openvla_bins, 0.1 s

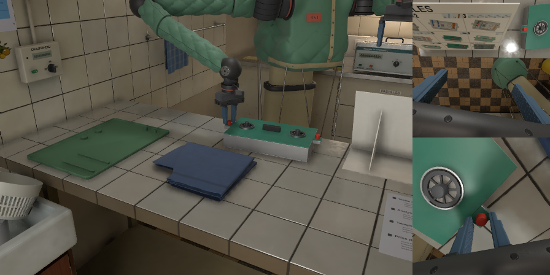R 92 -69 1452, 0 92 40, -87 20 -46, 27. L 628 -303 1176, 1 92 40, -74 -26 62, 110. Base. Camera 589, 0 -92 -40

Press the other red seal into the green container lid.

128 120 124 128 128 128 63 128 128 128 128 128 128 255 128 128 128
